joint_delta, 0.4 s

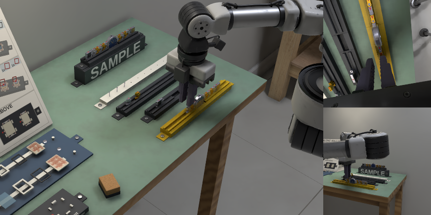R joints 90 96 -81 131 100 -93 -34, 565 -143 874, 0 -1 -100, -97 24 -1, 12. Torso joints 547. Camera 227 855 1688, 29 -72 -63, -90 -42 7

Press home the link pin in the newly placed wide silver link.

R499490480503480508501500
